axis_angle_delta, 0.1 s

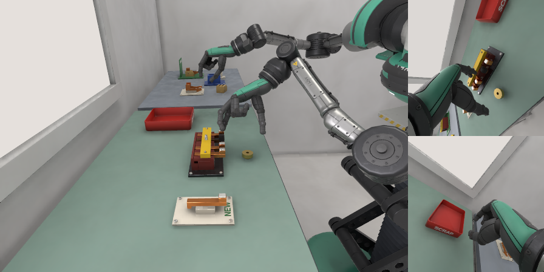R 593 -357 171, 42 -7 -90, 89 -16 43, 15, tips 15 25 124, 15 68 125, 6 44 74, -10 40 66, -21 39 60. L 504 -44 91, 14 42 -90, -96 28 -2, 95, tips 15 7 124, 24 -103 125, 6 -102 125, -10 -40 66, -22 -39 60. Base. Camera 605 601 378, 1 -90 -43, -100 1 -5

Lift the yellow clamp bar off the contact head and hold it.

right position: 0.0 0.0 0.0; gripper: 1.5; thumb: 0.0 0.0 0.0; index: 0.0 0.0 0.0; ring: 0.0 0.0 0.0; little: 0.0 0.0 0.0
left position: 2.2 -0.2 0.3; rotation: -0.90 0.18 0.40 7.6; gripper: 7.0; thumb: 0.0 -1.3 0.0; index: 0.0 1.4 0.0; middle: 0.0 1.3 0.0; ring: 0.0 0.0 0.0; little: 0.0 0.0 0.0
base: 0.0 0.0 0.0
